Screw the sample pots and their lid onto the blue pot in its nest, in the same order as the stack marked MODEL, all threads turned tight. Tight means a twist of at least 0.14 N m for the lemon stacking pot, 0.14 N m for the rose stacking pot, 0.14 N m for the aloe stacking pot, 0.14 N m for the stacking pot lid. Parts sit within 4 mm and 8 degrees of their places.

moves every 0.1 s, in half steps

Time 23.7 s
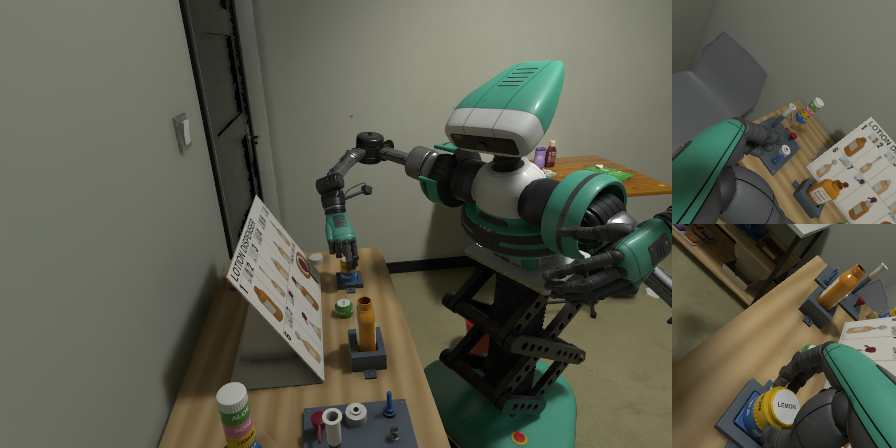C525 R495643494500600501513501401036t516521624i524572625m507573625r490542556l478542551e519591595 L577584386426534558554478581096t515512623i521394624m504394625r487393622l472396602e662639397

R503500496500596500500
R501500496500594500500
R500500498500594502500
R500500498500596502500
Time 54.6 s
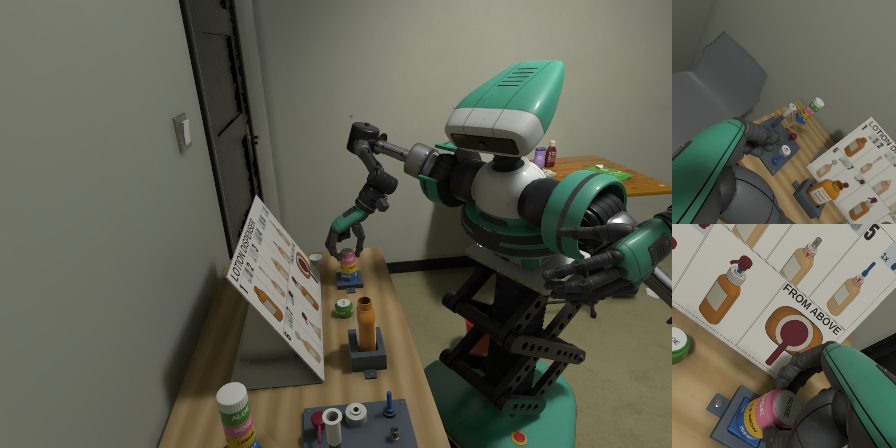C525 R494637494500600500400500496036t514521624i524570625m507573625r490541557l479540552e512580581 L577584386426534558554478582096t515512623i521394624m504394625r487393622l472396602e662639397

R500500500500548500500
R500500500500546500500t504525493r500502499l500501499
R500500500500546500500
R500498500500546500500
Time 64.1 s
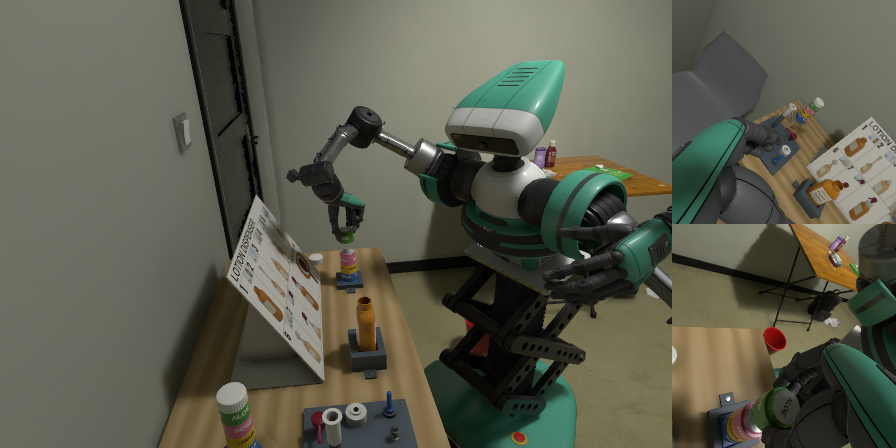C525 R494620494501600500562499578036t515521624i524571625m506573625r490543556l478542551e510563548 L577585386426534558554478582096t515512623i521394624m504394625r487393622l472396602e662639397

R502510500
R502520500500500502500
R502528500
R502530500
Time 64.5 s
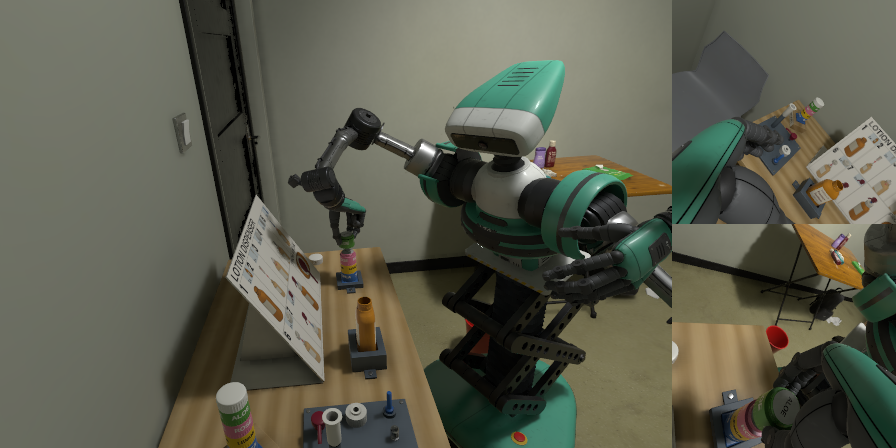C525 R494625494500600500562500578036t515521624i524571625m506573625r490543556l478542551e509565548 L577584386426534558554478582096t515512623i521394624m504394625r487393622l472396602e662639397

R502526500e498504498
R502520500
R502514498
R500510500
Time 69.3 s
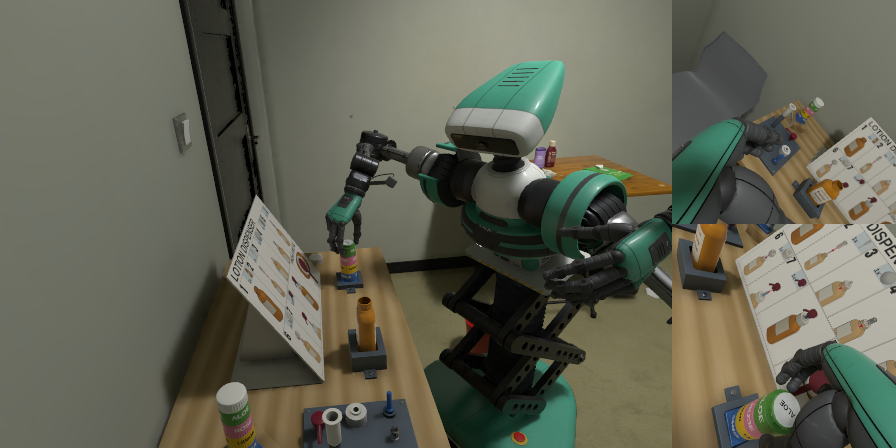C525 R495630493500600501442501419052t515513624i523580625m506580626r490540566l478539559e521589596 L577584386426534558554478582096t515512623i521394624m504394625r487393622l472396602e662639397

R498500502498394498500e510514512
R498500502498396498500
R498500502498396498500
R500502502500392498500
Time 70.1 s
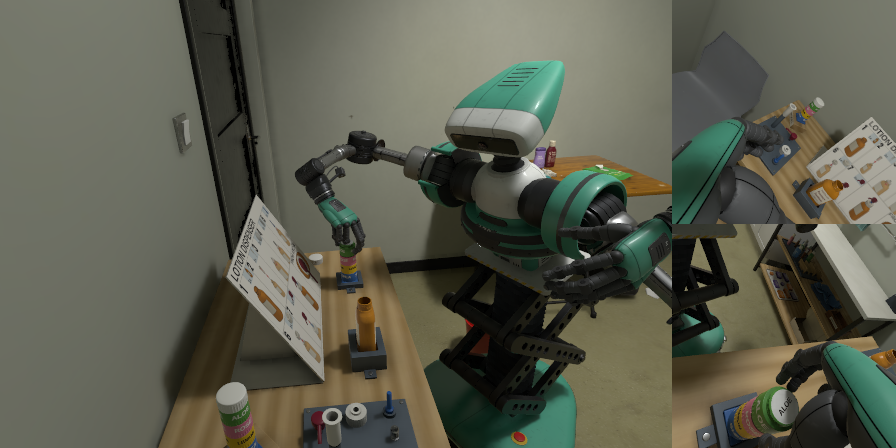C525 R495630494500600500582500443052t515513624i523580625m506580626r490540566l478539559e511586581 L577585386426534558554478582096t515512623i521394624m504394625r487393622l472396602e662639397

R498498502502382500500e460482402
R498500500502382500500e470482402
R500500500502384500500t500501500m500499500e477478407
R500500502502384500500t500503500i500499500m500498500
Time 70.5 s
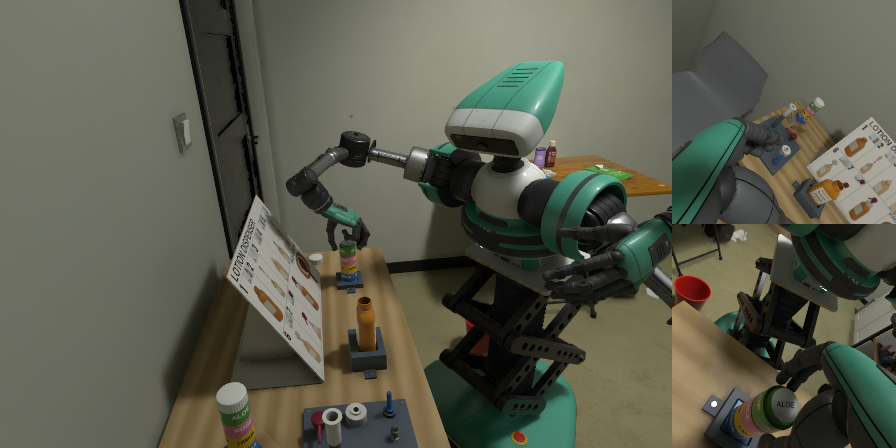C525 R495630494500600499597500522051t515514624i523580625m506580626r490540566l478539559e504583562 L577585386426534558554478582096t515512623i521394624m504394625r487393622l472396602e662639397

R498498502502384500500t500509499i500496500m500496499r500500498l501500499e496474428
R498498502502400500500t500505500i500495500m500495500r500500501l501500500e510450443
R500496502502426500500t500504500i500494500m500495500r500500501e515446460
R500502502502456500500t500503500i500495500m500495500
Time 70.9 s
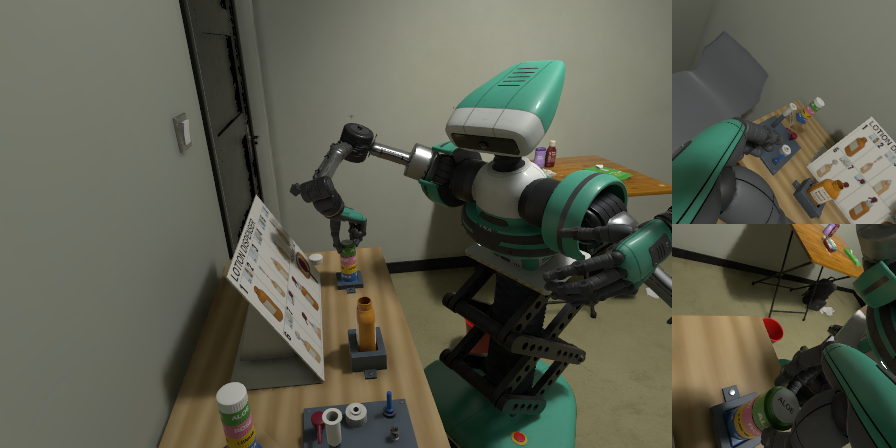C525 R495630494501600500565500576041t515519624i523574626m506575626r490540566l479539559e505575551 L577585386426534558554478581096t515512623i521394624m504394625r487393622l472396602e662639397

Rt500499500i500495500m500499500e505486493
Rt500501500i500499500m500499500
Rt500512498i500495499m500494498r500500498l500500499
R500500500t501522495i499491498m500490497r500500497l500500497
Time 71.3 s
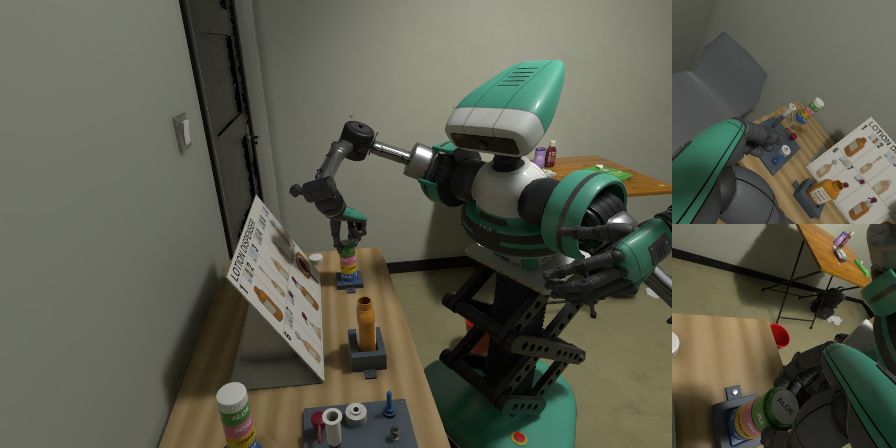C525 R495630494500600500562500578038t515520624i524573625m506573625r490540565l479539559e505573550 L577584386426534558554478582096t515512623i521394624m504394625r487393622l472396602e662639397

R500500500502514500500t501518496i499492498m500492497r500500497
R500500500500538500500t501518496i499491498m500490497r500500497l501500497
R502500502500570502500t501519496i499490498r500500497e500504524
R502500502500596502500r500500497l500500498
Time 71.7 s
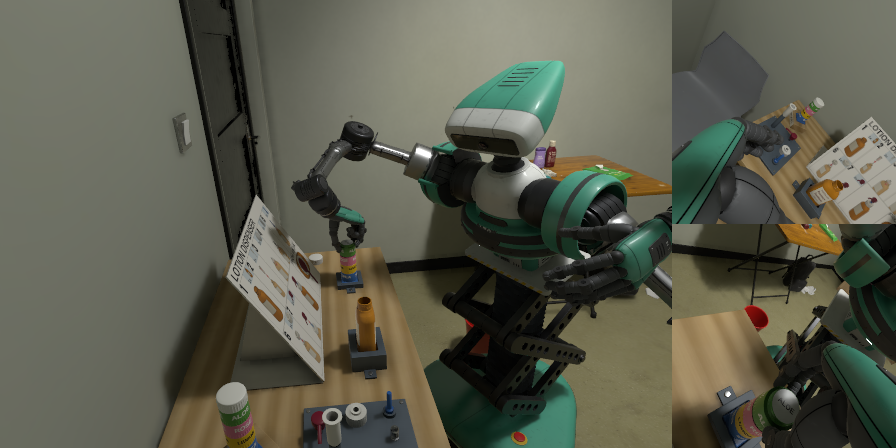C525 R495630494500600500585500552037t515521624i524572625m506573625r490540561l479540555e505574552 L577585386426534558554478581096t515512623i521394624m504394625r487393622l472396602e662639397

R500500500500610502500t502521495i499490498m499489497r500500497l500500498e506504560
R500500500498616500500t503523494i498488497m499488496l500500498e507518578
R502500500498616500500t503525493i498487497m500486496r500501497l500501498e510538595
R502502500500616500500m500487496l500501498
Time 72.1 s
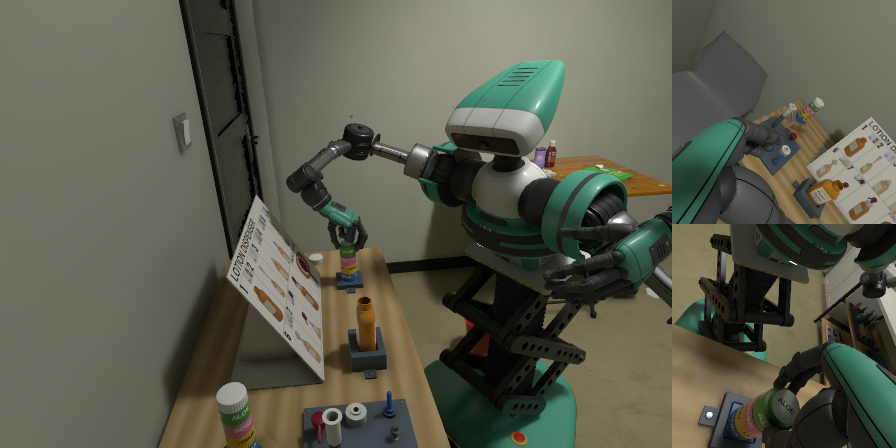C525 R495630494500600501596500473037t515521624i524572625m506573625r490541558l479540553e507578567 L577584386426534558554478582096t515512623i521394624m504394625r487393622l472396602e662639397

R500500500500616502500
R500500498498618502500r499501499l500501499
R502502498498618502500
R502500498500616500500
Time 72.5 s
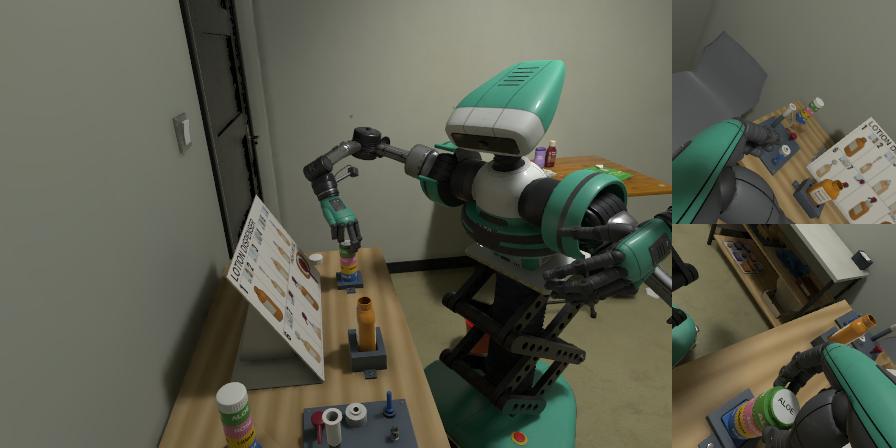C525 R495630494500600501544501410036t515521624i524572625m506573625r490542557l478541551e515585587 L577584386426534558554478581096t515512623i521394624m504394625r487393622l472396602e662639397

R500500498498612500500r500502499
R500500498498606502500
R500500498500602502500
R500500498500600500500e508514512
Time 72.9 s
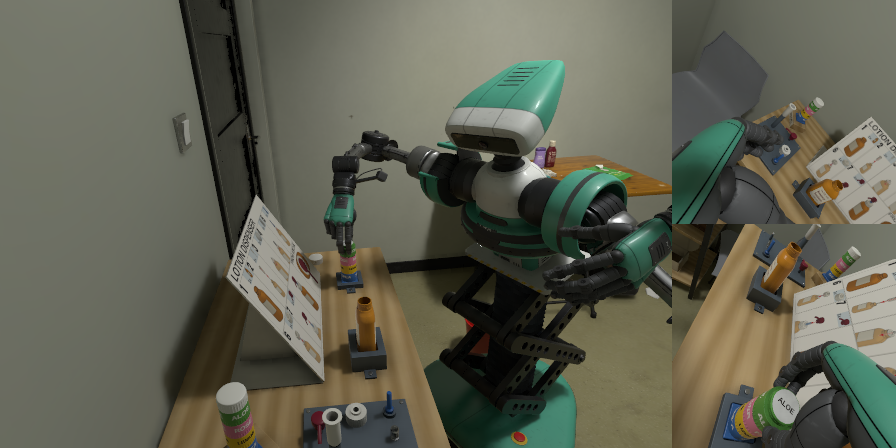C525 R495631494500600501470501405036t515521624i524572625m506573625r490543556l478541551e522590598 L577584386426534558554478582096t515512623i521394624m504394625r487393622l472396602e662639397

R498500498500602500500
R498500498500606500500
R498498498500610502500
R498498500502614502500
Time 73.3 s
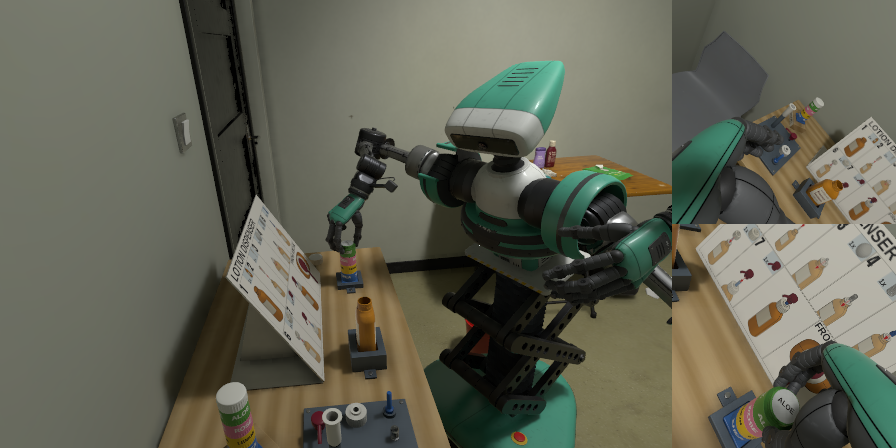C525 R495631493500600500412500452036t515521624i524572625m506573625r490543556l478541551e519587594 L577584386426534558554478582096t515512623i521394624m504394625r487393622l472396602e662639397

R498500500502616500500e457422405
R496500501502616500500
R496498501504616501500e471428383
R498498502504608501500
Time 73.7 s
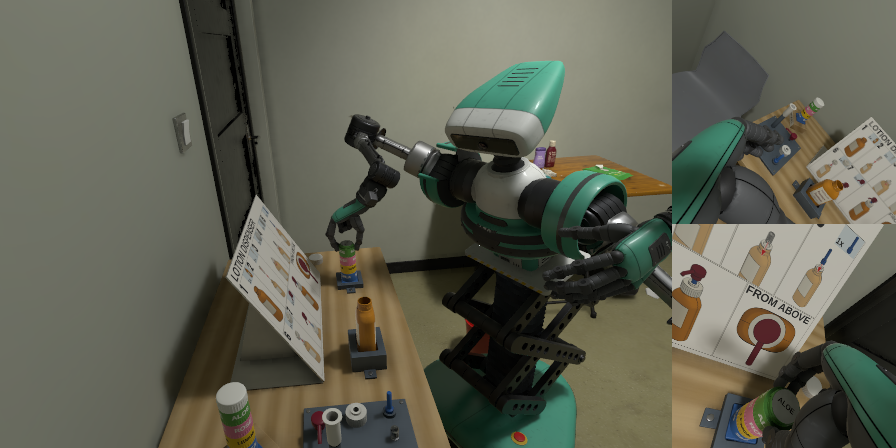C525 R495631493500600499405501531036t514521624i524572625m506573625r490543556l478541551e511573574 L577585386426534558554478582096t515512623i521394624m504394625r487393622l472396602e662639397

R498498502504596501500e487462409
R500500502504582501500
R500498502502570500500t507526493e502470440
R502498502502544500500
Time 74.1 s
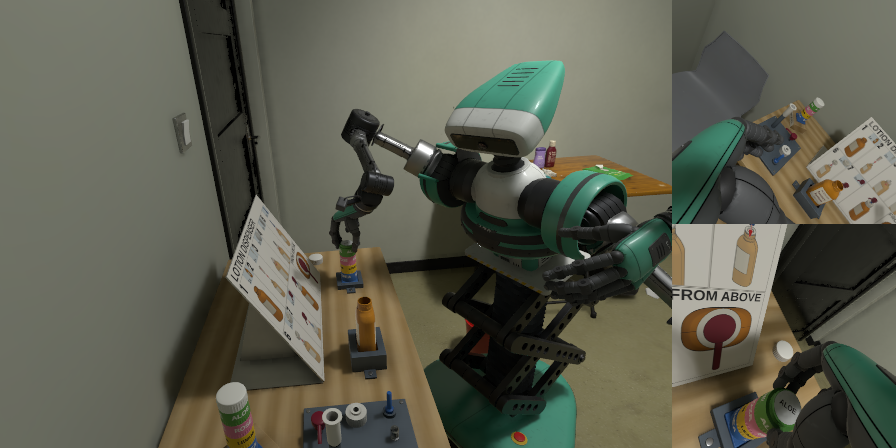C525 R494631493500600500435500576036t509521624i524571625m507574625r490543556l478541551e510566558 L577584386426534558554478582096t515512623i521394624m504394625r487393622l472396602e662639397

Rt511526493m499486496
hold
R500498502500502500500t514526493
Rt512521495i498491498m499488496
Rt505508499i499497499m500495499
Rt500499500i500501500m500501500
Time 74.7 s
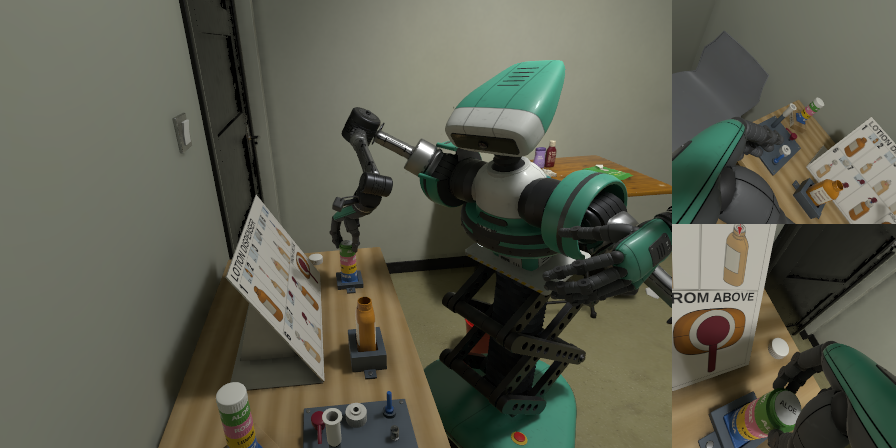C525 R494631494500600500437500577037t508520624i524571625m507574626r490543556l478541551e510565556 L577585386426534558554478582096t515512623i521394624m504394625r487393622l472396602e662639397

Rt500499500i500501500
Rt500499500i500502500m500502500
Rt501499500i500502500m500502500
Rt501497500i500504500m500504500
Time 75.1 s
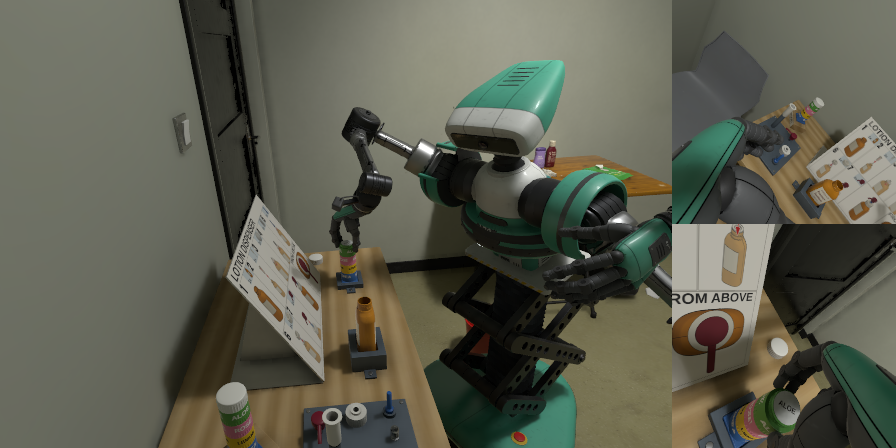C525 R494631494500600500437500578042t508518624i525574625m507577626r490543556l478541551e510565556 L577584386426534558554478582096t515512623i521394624m504394625r487393622l472396602e662639397

Rm500502500
R500496500t500498500
R500478500t503493500i500507500m500505500r500498503l500499502
R500458500500498500500t504493500i499508500m499506499l501498505e513482508
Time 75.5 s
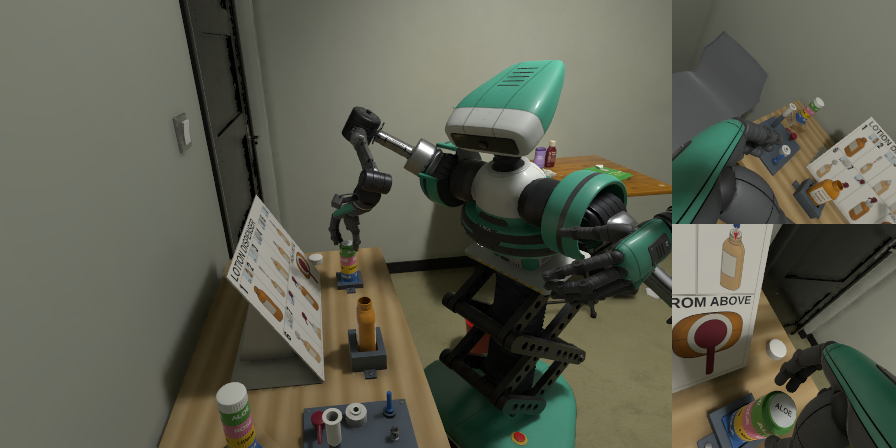C525 R494628494500600500437500578053t510512624i525580625m507581626r490542558l478541553e510565556 L577585386426534558554478582096t515512623i521394624m504394625r487393622l472396602e662639397

R497460504500472500500t505495500r500498507l500499504e516484527
R493474507500440502500r500500504
R485482518499416504500m500501500r500500503l500500502
R478486525499402506500r500500502
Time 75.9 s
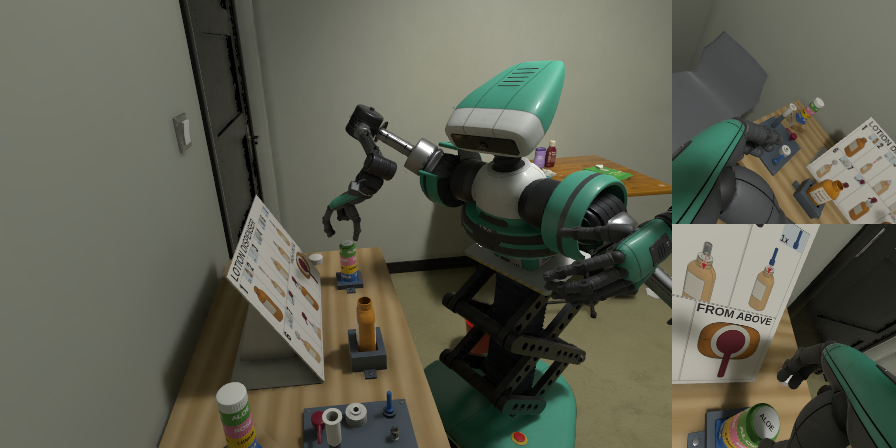C525 R492622496498600500410498543060t514509624i524584625m506585625r490541563l478540557e513565567 L577585386426534558554478581096t515512623i521394624m504394625r487393622l472396602e662639397

R473488530499396508500r500500502e522586634
R470494531500396510500r500500502l500500502e530614633
R468506535504396511500r500500502
R465514537508396512500
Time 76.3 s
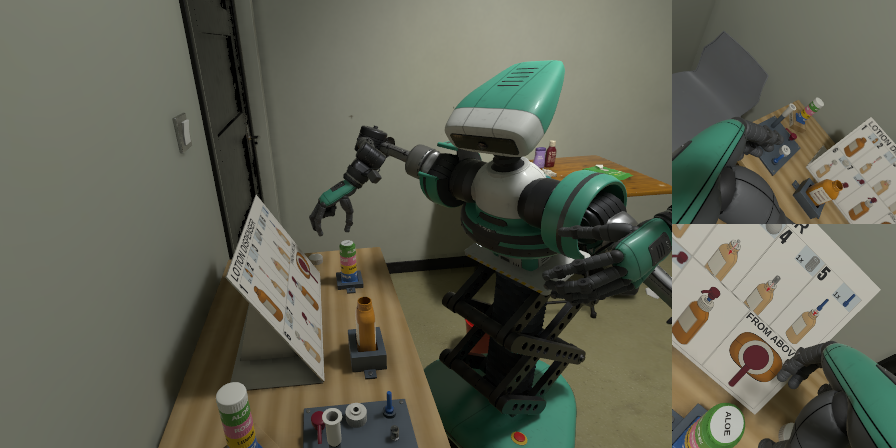C525 R485622503492600498405492469060t514509624i524584625m506585625r490541565l478540559e520585594 L577584386426534558554478581096t515512623i521394624m504394625r487393622l472396602e662639397

R467524537509400510500r500499501l501500501
R467532537509404506500
R469538539510404502500l501499501
R471540542510404500500
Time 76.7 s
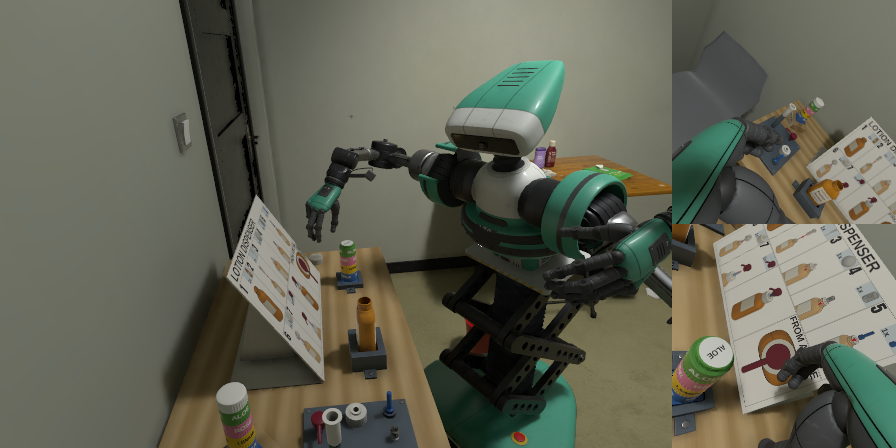C525 R478629511490599499448494415060t514509624i524584625m506585625r490540566l479539560e531600606 L577584386426534558554478582096t515512623i521394624m504394625r487393622l472396602e662639397

R472544544509406497500
R474548544509404493500
R474552544510404491500
R476550543506406491500
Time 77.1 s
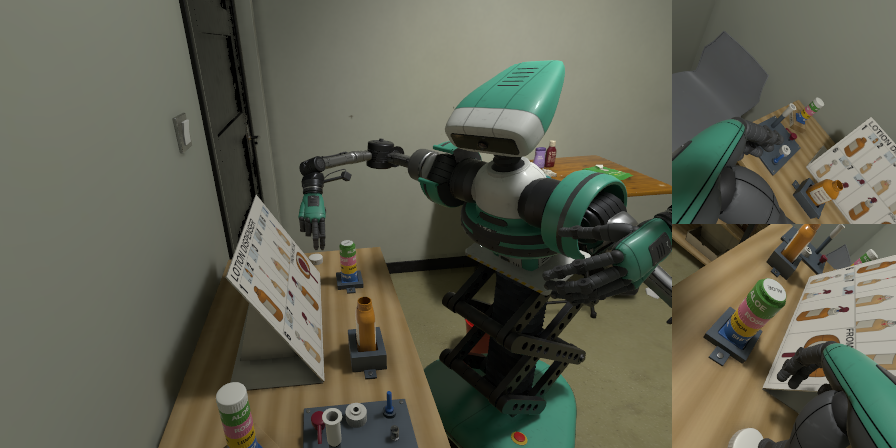C525 R473639520495600500513501401060t514509624i524584625m506585625r490540566l479539560e528599604 L577584386426534558554478582096t515512623i521394624m504394625r487393622l472396602e662639397

R481546539504418490500e454470460
R486536532501434492500e460474461
R490522521501456494500e471482471
R496512510500478498500e484494485
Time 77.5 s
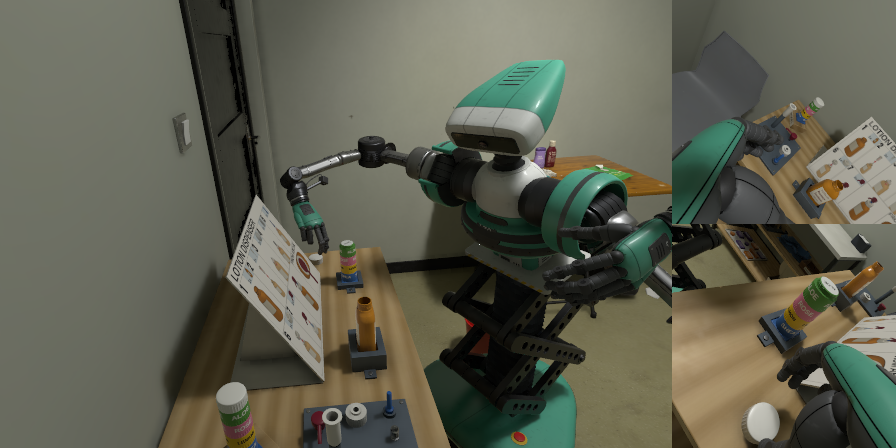C525 R471646525500600500552499414060t514509624i524584625m506585625r490540566l479539560e520594596 L577585386426534558554478582096t515512623i521394624m504394625r487393622l472396602e662639397

Re495496495
hold
hold
R497506504
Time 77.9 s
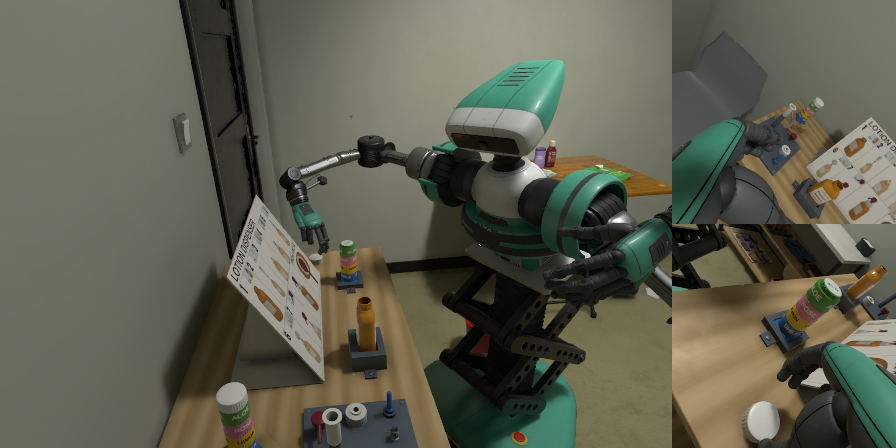C525 R471646526500600500553500415060t514509624i524584625m506585625r490540566l479539560e520594596 L577584386426534558554478582096t515512623i521394624m504394625r487393622l472396602e662639397

R493512505502500500500
R493518505
R495522503t501502500i500498500m500498500
R497528504t501506500l500500499
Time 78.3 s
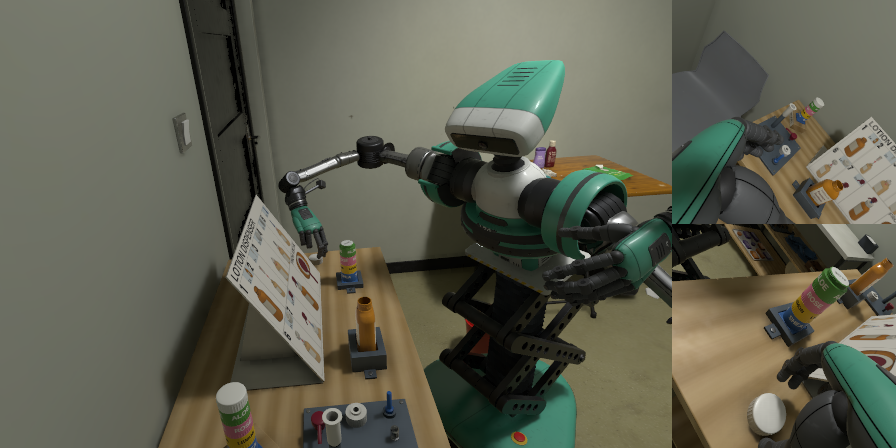C525 R469650526500600500553500415058t515510624i524583625m506584625r490540566l479539560e519594595 L577585386426534558554478582096t515512623i521394624m504394625r487393622l472396602e662639397

R500530502t501503500i500498500
R500524500t500504500i500496500m500495500
R500516500t500507500i500496500m500496500r500500499
Rt500502500i500498500m500499500r500501500l500500501
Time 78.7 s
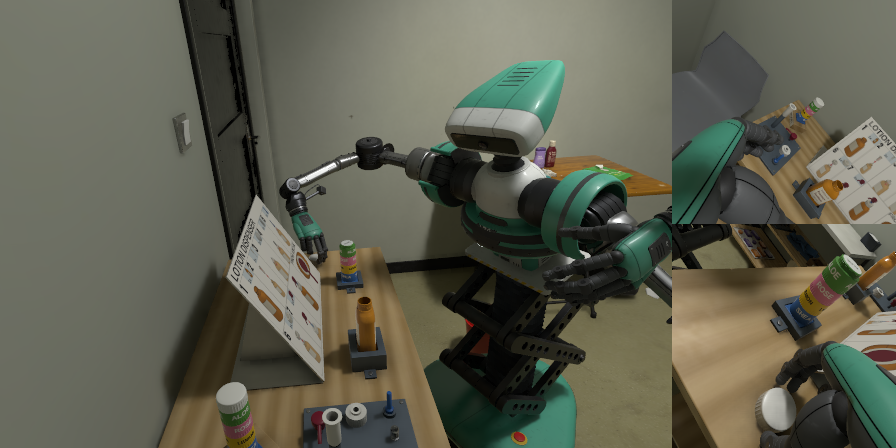C525 R469654526500600500553500415049t515516624i524579625m506580625r490540566l479539559e519595595 L577584386426534558554478582096t515512623i521394624m504394625r487393622l472396602e662639397

R500502500t500503500i500498500m500498500
Rt500498500i500499500m500499500
hold
Rt500501500i500498500m500498500
Rt500504500i500495500m500492500
Rm500496500
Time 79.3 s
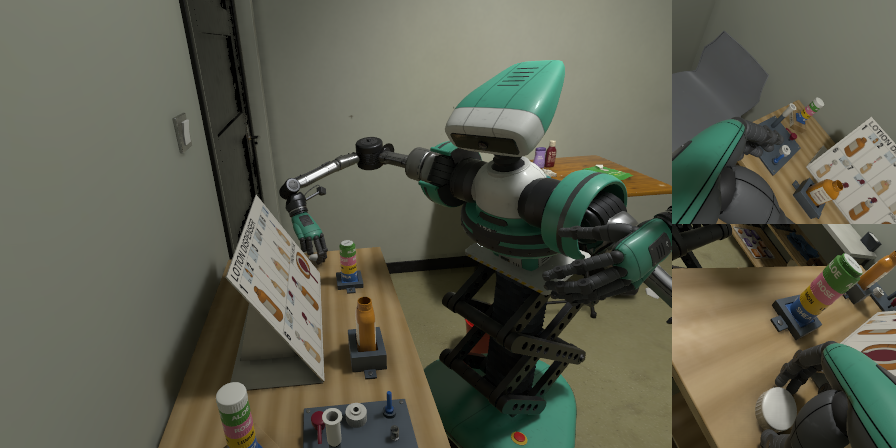C525 R469655526500600500553500415043t515518624i524576625m506576625r490541566l479539560e518595595 L577584386426534558554478582096t515512623i521394624m504394625r487393622l472396602e662639397

Rt500504500i500495500m500496500
Rt500499500i500495500m500500501
Rt500502500i500499500m500498500
Rt501513498i499496499m500494498r500500498l500501498
